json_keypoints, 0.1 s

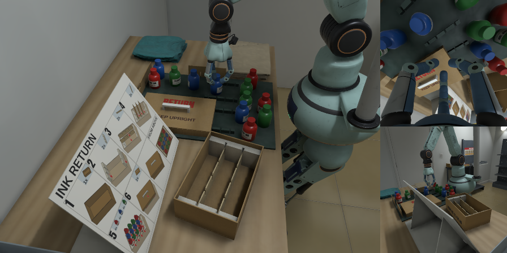R 368 68 135, 0 3 -100, -46 89 3, 23, tips 0 -19 147, 17 10 147, -17 10 147. Base. Camera 304 931 732, 13 -71 -69, -98 -17 -1
{"arm": {"points": [368.6, 63.9, 254.9, 378.1, 48.8, 134.3, 358.4, 86.6, 135.5], "thumb": [0.0, -19.3, 146.9], "index": [16.7, 9.8, 146.6], "middle": [-16.5, 9.7, 147.0]}, "base": [0.0, 0.0, 0.000]}

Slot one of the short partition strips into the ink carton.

{"arm": {"points": [389.0, 3.5, 253.9, 395.0, -14.9, 133.5, 381.4, 25.8, 134.3], "index": [17.3, 9.8, 146.6], "middle": [-16.6, 9.9, 146.9]}, "base": [-0.1, 0.0, 0.000]}
